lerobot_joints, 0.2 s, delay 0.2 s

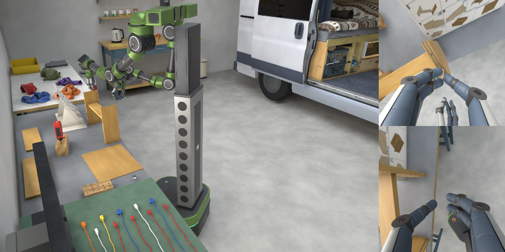R joints 0 -1 106 40 -70 115, 552 -143 211, 27 8 -96, -49 -85 -21, 17, tips 0 -18 145, 12 17 147, -12 17 146. L joints -18 45 58 32 -78 129, 705 -47 308, -1 -1 -100, 34 -94 0, 0, tips 0 10 145, 12 -7 146, -12 -4 145. Torso joints 750. Base. Camera -811 1781 1045, 33 -84 -43, -93 -36 -1
{"right_j1.pos": -0.2, "right_j2.pos": -0.6, "right_j3.pos": 106.1, "right_j4.pos": 39.8, "right_j5.pos": -69.7, "right_j6.pos": 115.3, "right_grip.pos": 14, "right_thumb_x.pos": 0.0, "right_thumb_y.pos": -17.8, "right_thumb_z.pos": 145.3, "right_index_x.pos": 11.5, "right_index_y.pos": 16.6, "right_index_z.pos": 146.6, "right_middle_x.pos": -11.5, "right_middle_y.pos": 16.7, "right_middle_z.pos": 146.3, "left_j1.pos": -18.3, "left_j2.pos": 44.8, "left_j3.pos": 58.2, "left_j4.pos": 31.7, "left_j5.pos": -77.8, "left_j6.pos": 128.8, "left_grip.pos": 0, "left_thumb_x.pos": 0.0, "left_thumb_y.pos": 10.3, "left_thumb_z.pos": 145.3, "left_index_x.pos": 11.5, "left_index_y.pos": -7.2, "left_index_z.pos": 146.2, "left_middle_x.pos": -11.5, "left_middle_y.pos": -3.5, "left_middle_z.pos": 145.2, "t1.pos": 750.1, "forward.pos": 0.0, "left.pos": 0.0, "turn_left.pos": 0.0}

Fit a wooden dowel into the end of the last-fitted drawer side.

{"right_j1.pos": -0.3, "right_j2.pos": -0.6, "right_j3.pos": 106.1, "right_j4.pos": 39.8, "right_j5.pos": -69.7, "right_j6.pos": 115.3, "right_grip.pos": 14, "right_thumb_x.pos": 0.0, "right_thumb_y.pos": -18.4, "right_thumb_z.pos": 145.8, "right_index_x.pos": 11.5, "right_index_y.pos": 17.1, "right_index_z.pos": 146.8, "right_middle_x.pos": -11.5, "right_middle_y.pos": 16.1, "right_middle_z.pos": 146.3, "left_j1.pos": -18.3, "left_j2.pos": 44.8, "left_j3.pos": 57.9, "left_j4.pos": 31.7, "left_j5.pos": -77.6, "left_j6.pos": 128.6, "left_grip.pos": 0, "left_thumb_x.pos": 0.0, "left_thumb_y.pos": 11.9, "left_thumb_z.pos": 145.1, "left_index_x.pos": 11.5, "left_index_y.pos": -8.5, "left_index_z.pos": 146.1, "left_middle_x.pos": -11.5, "left_middle_y.pos": -5.3, "left_middle_z.pos": 145.2, "t1.pos": 750.0, "forward.pos": 0.0, "left.pos": 0.0, "turn_left.pos": 0.0}
